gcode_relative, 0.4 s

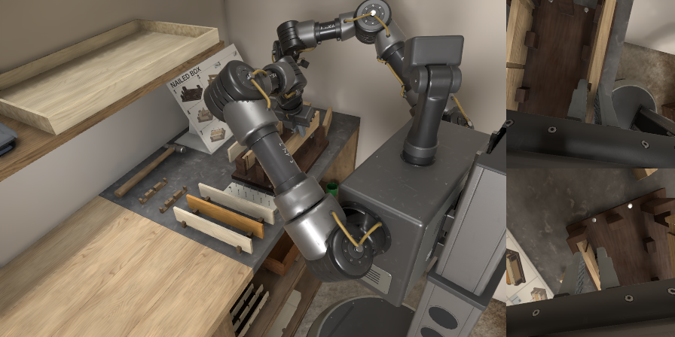R 610 -231 952, 7 -4 -100, -100 -6 -7, 19. L 462 -122 947, 8 -38 -92, -98 -21 0, 12. Base. Camera -153 655 1589, 58 -53 -62, -72 -69 -9

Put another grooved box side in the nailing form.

T2 G91 G1 X-0.1 Y0.2 Z-3.5 A0.0 B0.0 C0.0 S0.0
